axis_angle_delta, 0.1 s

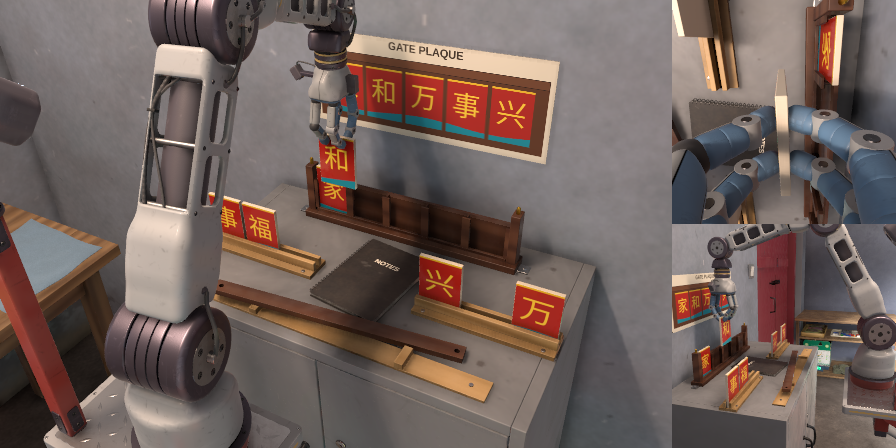R 834 72 242, 0 0 -100, 100 -1 0, 2, tips 18 -9 145, 18 8 146, -18 9 145, -18 -9 145. Base. Camera -154 -545 837, 70 44 -56, 50 -86 -6

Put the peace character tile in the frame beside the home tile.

position: 4.4 -1.9 0.0; rotation: -0.22 -0.98 -0.02 0.1; gripper: 0.0; thumb: 0.0 2.2 -1.2; index: 0.0 -3.1 -2.0; middle: 0.0 -3.0 -1.9; ring: 0.0 3.2 -2.0
base: 0.0 0.0 0.0
